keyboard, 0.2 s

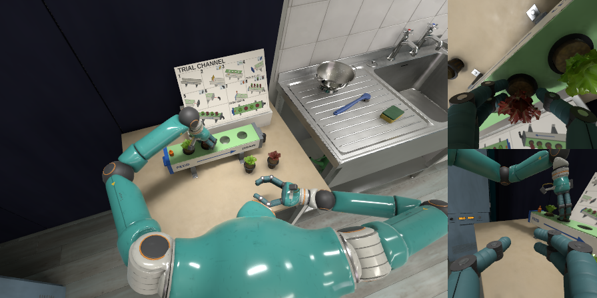R 113 778 371, -97 6 22, 21 -14 97, 34, tips 0 -26 145, 12 25 146, -12 25 147. L -101 784 602, 14 96 25, -90 1 44, 40, tips 0 29 146, 12 -28 147, -12 -29 147. Base. Camera 933, -2 81 59, 100 2 0

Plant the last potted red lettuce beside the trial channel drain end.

R> x1 L> a6 r19 s13 z23 thumb 0 7 0 index 0 -5 0 middle 0 -6 0
